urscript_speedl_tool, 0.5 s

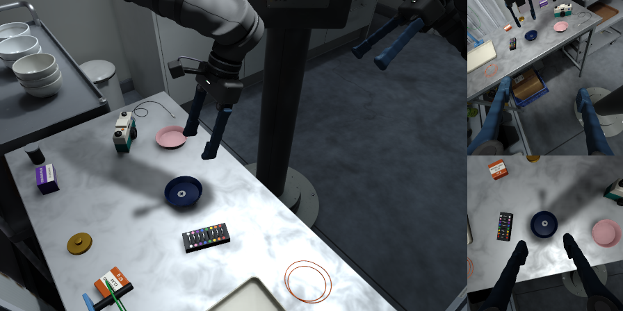R -72 496 529, -31 93 -20, -54 0 84, 70. L 317 398 713, -69 67 -26, -3 34 94, 124. Camera 1493, 0 71 70, 100 0 0

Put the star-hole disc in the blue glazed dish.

halt
